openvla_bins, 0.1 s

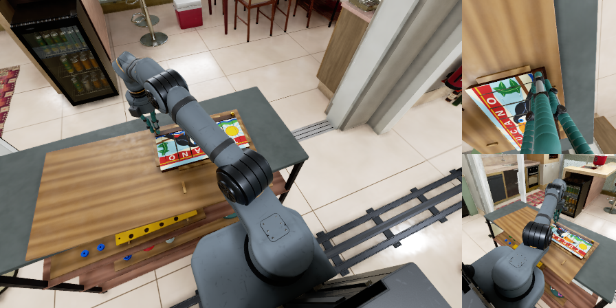R -323 -106 924, 0 56 83, -73 -56 38, 14. Base. Camera 767, 0 -57 -82

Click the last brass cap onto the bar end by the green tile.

128 128 128 128 128 128 15 128 128 128
